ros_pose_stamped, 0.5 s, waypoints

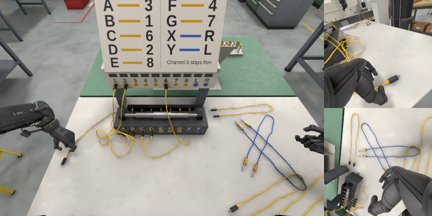R 358 -439 239, 36 92 -16, 1 -17 -99, 24, tips 13 14 90, 13 64 91, 5 37 62, -8 34 55, -18 33 50. L 381 422 30, -40 18 -90, 12 98 14, 18, tips 14 -18 91, 14 -60 91, 5 -37 62, -8 -34 56, -18 -33 49. Base. Head 0 53. Camera 128 -1 675, 61 0 -80, 0 -100 0
right_pose: {position: {x: 0.3576, y: -0.4395, z: 0.2388}, orientation: {x: -0.752, y: 0.114, z: -0.143, w: 0.634}}
right_gripper: {position: 0.0236}
right_thumb: {thumb_x: 0.0134, thumb_y: 0.0143, thumb_z: 0.0902}
right_index: {index_x: 0.0134, index_y: 0.0642, index_z: 0.0914}
right_middle: {middle_x: 0.0055, middle_y: 0.0369, middle_z: 0.0623}
right_ring: {ring_x: -0.0081, ring_y: 0.0342, ring_z: 0.0554}
right_little: {little_x: -0.0178, little_y: 0.0327, little_z: 0.0498}
left_pose: {position: {x: 0.3807, y: 0.4217, z: 0.0301}, orientation: {x: -0.044, y: -0.974, z: -0.083, w: 0.208}}
left_gripper: {position: 0.0178}
left_thumb: {thumb_x: 0.0138, thumb_y: -0.0180, thumb_z: 0.0907}
left_index: {index_x: 0.0138, index_y: -0.0601, index_z: 0.0914}
left_middle: {middle_x: 0.0052, middle_y: -0.0367, middle_z: 0.0621}
left_ring: {ring_x: -0.0084, ring_y: -0.0335, ring_z: 0.0555}
left_little: {little_x: -0.0177, little_y: -0.0333, little_z: 0.0495}
base: {forward: 0.0000, left: 0.0000, turn_left: 0.000}
head: {pan: -0.002, tilt: 0.919}

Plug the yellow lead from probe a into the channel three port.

right_pose: {position: {x: 0.3577, y: -0.4389, z: 0.2392}, orientation: {x: -0.752, y: 0.114, z: -0.143, w: 0.634}}
right_gripper: {position: 0.0237}
right_thumb: {thumb_x: 0.0131, thumb_y: 0.0135, thumb_z: 0.0910}
right_middle: {middle_x: 0.0055, middle_y: 0.0369, middle_z: 0.0624}
right_ring: {ring_x: -0.0081, ring_y: 0.0343, ring_z: 0.0556}
right_little: {little_x: -0.0171, little_y: 0.0327, little_z: 0.0491}
left_pose: {position: {x: 0.3634, y: 0.4255, z: -0.0035}, orientation: {x: -0.044, y: -0.975, z: -0.079, w: 0.203}}
left_gripper: {position: 0.0094}
left_thumb: {thumb_x: 0.0148, thumb_y: -0.0230, thumb_z: 0.0907}
left_index: {index_x: 0.0153, index_y: -0.0512, index_z: 0.0915}
left_middle: {middle_x: 0.0052, middle_y: -0.0368, middle_z: 0.0620}
left_ring: {ring_x: -0.0084, ring_y: -0.0339, ring_z: 0.0554}
left_little: {little_x: -0.0183, little_y: -0.0333, little_z: 0.0490}
